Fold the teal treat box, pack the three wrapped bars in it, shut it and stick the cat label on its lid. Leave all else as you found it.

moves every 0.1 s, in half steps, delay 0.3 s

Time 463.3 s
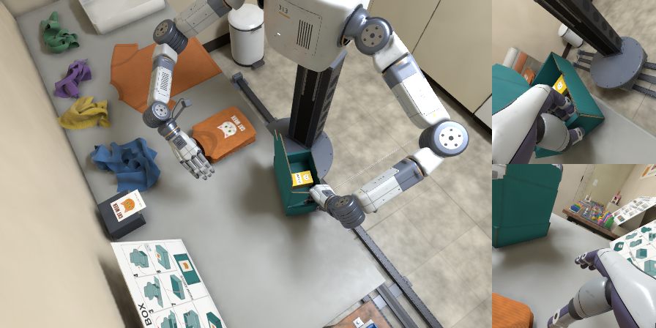C564 R458765387537592491549472418096t518491624i521607624m504607625r487610621l471605602e430722490 L555779349475597493514497401005t516463624i521443625m504443626r487444622l472445610e632707368

R525486458t500516501i500489501m500488500r500488500 L498504500500496500500
R529484448t500513500i500487500m500489500r500489500 L496504502500492500500
R516490468t500510500i500489500m500488500r500488500l501490504 L494502504500490500500
R504498492t500513500i500488500m500488500r500488500l500479503 L490502506500486500500t500490497i499502499m500504498r501502499
Rt500513500i500488500m500488500r500488500 L486502510500482500500t500490497
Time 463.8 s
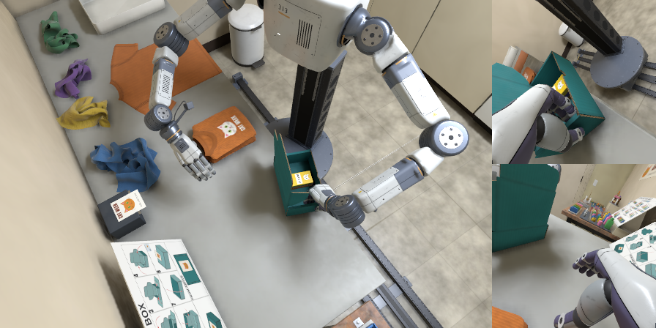C564 R462763380537592491550472418076t515504624i521593625m504595625r487595622l472597606e432722484 L555779349475597492517497401005t515464624i521443625m504444625r487444622l472445610e633707368

Rt500511500i500488500m500488500r500488500l500488500 L484502512500478500500t500491497m500503499l501501499
Rt500509500i500488500m500488500r500488500l500495500 L484502512500476500500t500490497r500501500
Rt500499500i500499500m500499500r500493500l500499500 L484502510502474502500t501489496
Rt500507498i500496499m500498499r500494500l500497500 L482502512502474502500t501488496m501504498
Rt500500499i500499500m500499500 L480502512500474500500r500502499
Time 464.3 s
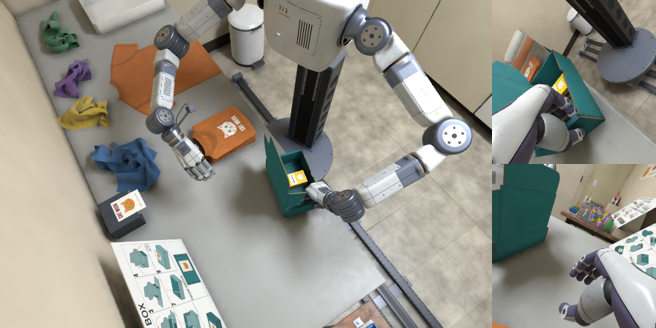C564 R463763379537592491549472418039t515520625i521574625m504575626r487576622l472575609e432722483 L552779351477597488533496406006t515464624i520443625m504444626r488444622l472445609e635706369

Rt500508499i500494499m500495499 L480502512500472500500t501486495i500503499
Rt501512498i500492499m500495499 L480502512502472500500t501484495
Rt500499501i501500500m500499500 L480502512502474502500l500501500
Rt500504500i500497500m500498500 L482502510500476502500i500504499m500505498
Rt499494502i500503501m500499501 L484502510500476500500
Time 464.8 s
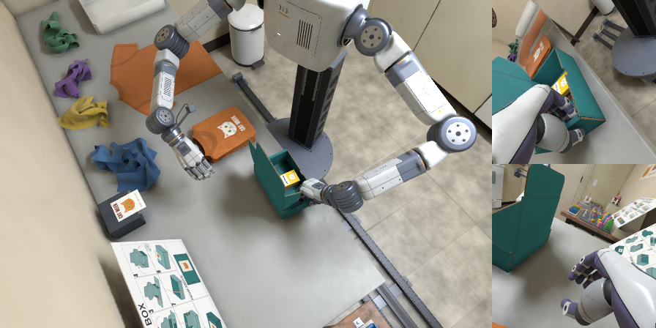C564 R463763379537592491549472418026t515528623i521567624m504571625r487570622l472572609e432722483 L548779354481597483555496416005t515464624i520444624m504444625r487444622l472445609e637705370

L484502508500478500500t501486495i500503499l500502499
L486502506500482500500i500502499m500504498
Rt500498500 L488502506502486500500t501488496i500502499
L490502504502488500500
L492502502500490502500t501487496
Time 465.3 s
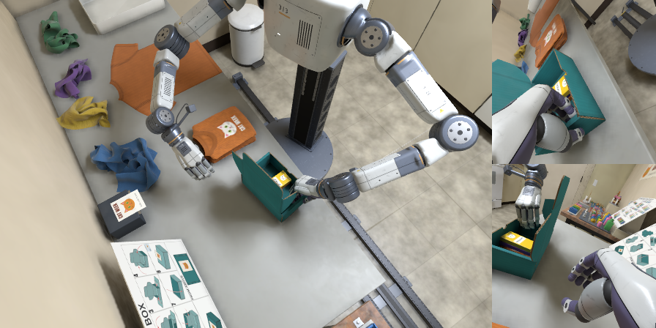C564 R463763379537592491549472418029t515525625i521569625m504569625r487570622l472572609e432722483 L544779356484597479570496429005t515464624i521444625m504444625r487443622l472445609e638705371

Lt501486495i500503499m500505498
L498502500500498500500t501492498i500502500m500503499r500501500l500501500
L498502500t500499500i500501500m500501500r500501500l501500500
Lt500502500i500498500m500498500r500498500l500498500
Lt500504500i500496500m500496500r500496500
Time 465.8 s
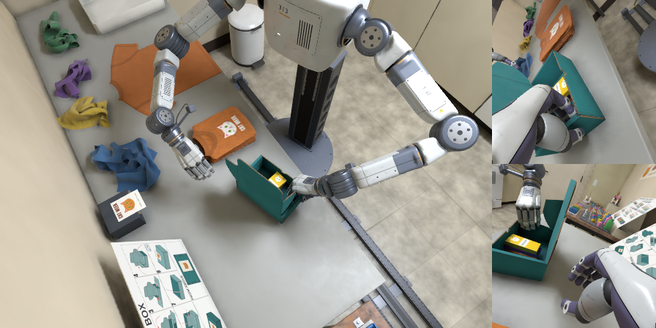C564 R463763379537592491549472418030t515524625i521569625m504569625r487570622l472572609e432722483 L542779357485597478575497434005t515464624i521443625m504444625r487443622l472445609e638705371

Lt500509500i500490500m500488500r500488500l498487500
Lt500521500i500480501m500481500r500483500l499479501
Lt500529500i500474501m500470500r500472500l500470500
Lt500530500i500464499m500467500r501471501l501471496
Lt500523499i500472498m500474500r501476500l499476492
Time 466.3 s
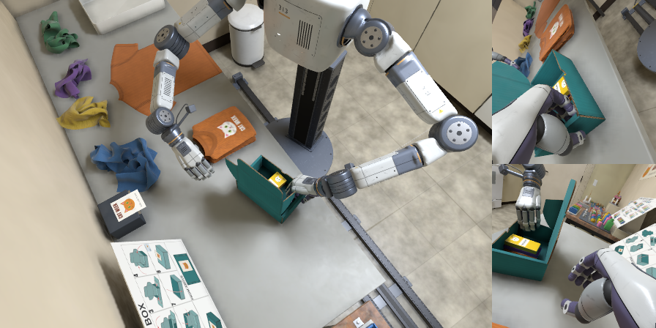C564 R463763379537592491549472418030t515524625i521569625m504569625r487570622l472572609e432722483 L542780357485597479575497434029t515476625i521432625m504431626r487432622l471432610e638705371

Lt500516498m500484499r500485499l501486493
Lr500489499
hold
hold
Ll499496498
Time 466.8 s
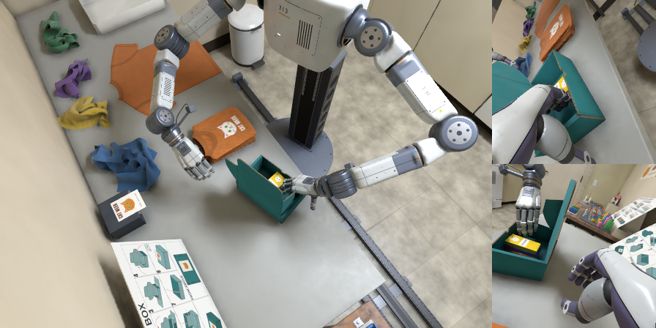C564 R463763379537592491549472418030t515524625i521569625m504569625r487570622l472572609e432722483 L542780357485597479575497434096t515511623i521395624m504394625r488397622l473400604e638705371

hold
hold
hold
hold
L500490500
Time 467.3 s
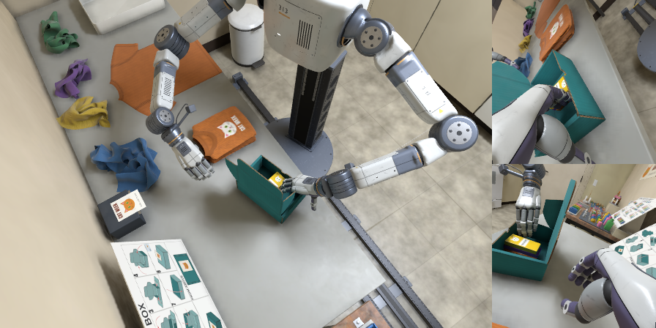C564 R463763379537592491549472418030t515524625i521569625m504569625r487570622l472572609e432722483 L542780357485597479575497434096t515512623i521394624m504394625r488393622l472396602e638705371

L500466500
L496446502
L490440508502498500500
L474452524506498496500
L445470545510498494500
L421484561514496492500
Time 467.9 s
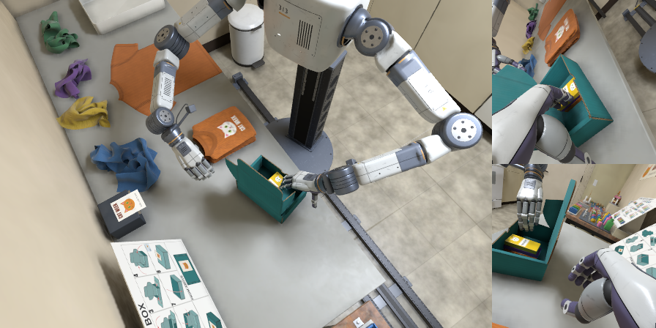C564 R463763379537592491549472418030t515524625i521569625m504569625r487570622l472572609e432722483 L541770358486597479575497434096t515512623i521394624m504394625r488393622l472396602e640702371

L413492567516496492500e424538471
L429494557512498494500
L466496529
L494500508502498500500
hold
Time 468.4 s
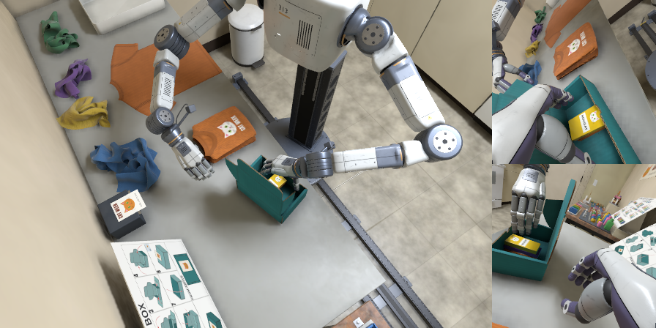C564 R463763379537592491549472418030t515524625i521569625m504569625r487570622l472572609e432722483 L523765372492599490577499436096t515512623i521394624m504394625r488393622l472396602e624709364

hold
hold
hold
R498500502
hold
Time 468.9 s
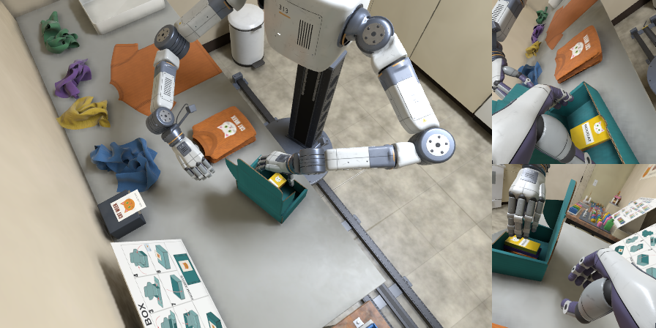C564 R463763379537592491549472418030t515524625i521569625m504569625r487570622l472572609e432722483 L522765373492599491577500437096t515512623i521394624m504394625r488393622l472396602e624710364

hold
hold
L500532500500502500500
L500562502500504500500
L502576502500504500500
L502574500500504500500
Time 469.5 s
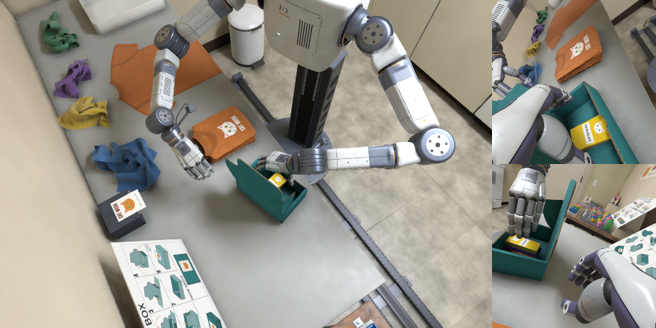C564 R463763379537592491549472418030t515524625i521569625m504569625r487570622l472572609e432722483 L522766373492599490577500436096t515512623i521394624m504394625r488393622l472396602e623711365

L502566500500504500500
L502554500
L500544502
L500536500
L502524500
